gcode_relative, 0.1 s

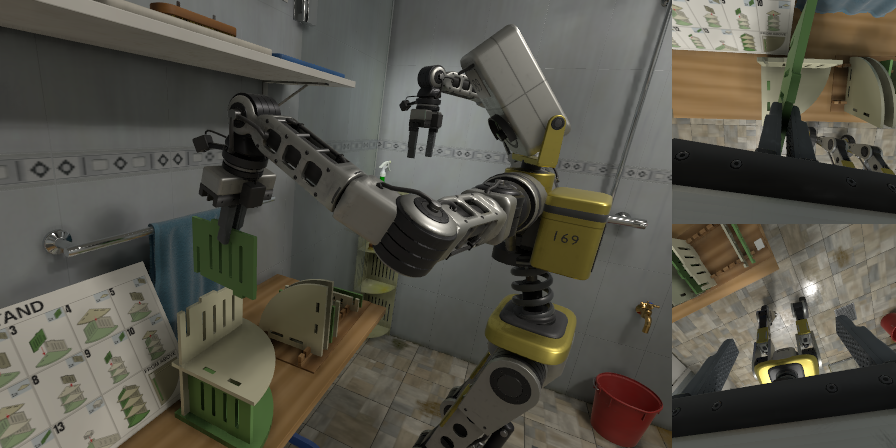R 348 -77 521, 0 0 -100, 0 -100 0, 110. L 384 569 393, 28 2 -96, 1 -100 -2, 7. Base. Camera -108 928 602, 57 -77 -28, -79 -61 8

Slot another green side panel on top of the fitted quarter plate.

T2 G91 G1 X-4.7 Y7.3 Z-12.2 A-0.3 B-0.4 C2.8 S0.2
